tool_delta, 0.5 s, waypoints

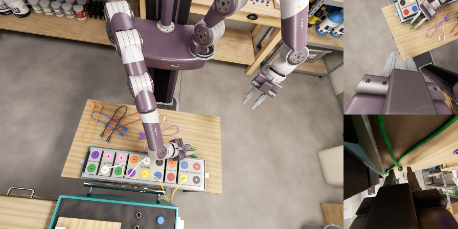R 186 849 203, 76 62 20, -25 0 97, 34. L 384 581 335, -27 89 -37, -79 1 61, 30. Base. Camera 873, 10 90 42, 99 -11 0

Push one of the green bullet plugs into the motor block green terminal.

R497500468500500499501 L500500500 B500500500
